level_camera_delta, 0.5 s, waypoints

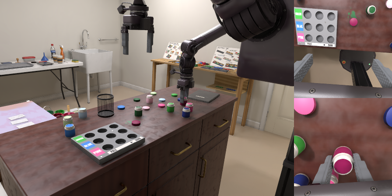R 217 380 1116, -1 100 0, 57 1 82, 37. L -30 87 813, 0 100 0, 70 0 71, 110. Base. Camera 429, 1 32 95, 100 -3 0

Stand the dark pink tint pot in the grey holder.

R501446499501501500464 L501500500500500500500
